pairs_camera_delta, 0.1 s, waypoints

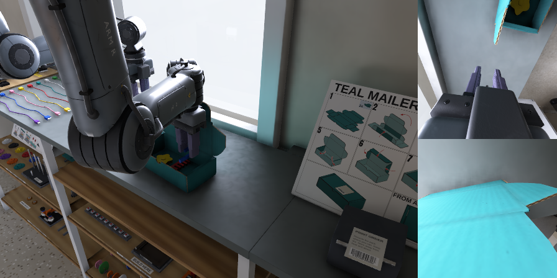R -54 28 880, 3 86 52, 74 33 -59, 31. L -215 -128 1040, 2 85 52, -67 40 -63, 30. Base. Camera 565, -2 -86 -52

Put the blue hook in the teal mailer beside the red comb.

R: position x=+0 y=+11 z=+7 rotation rx=-0.3 ry=-0.3 rz=+0.0 grip=-7 | L: position x=+0 y=+0 z=+0 | base forward=+0 left=+0 turn_left=+0.0
